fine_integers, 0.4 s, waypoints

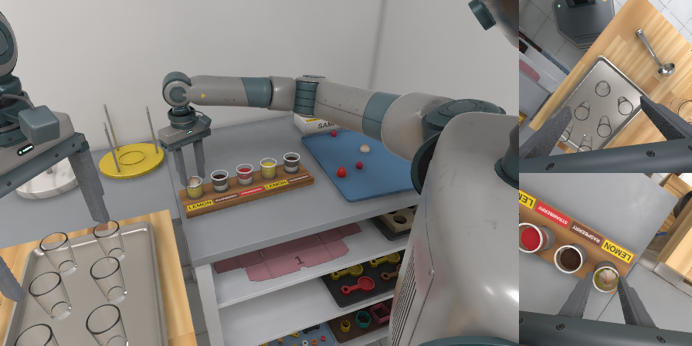R 676 -363 86, 0 0 -100, 43 90 0, 46. L 551 113 315, 0 0 -100, 0 100 0, 128. Base. Camera 182 308 637, 33 -76 -56, -93 -37 -4
67592,-36299,8563,-6922,-30632,-27,4627,55121,11263,31478,10,-31408,-11,12800,0,0,0

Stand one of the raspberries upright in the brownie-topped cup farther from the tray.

67572,-36292,8608,-4956,-30998,-24,4627,55111,11281,31482,11,-31419,1,12800,1,4,2
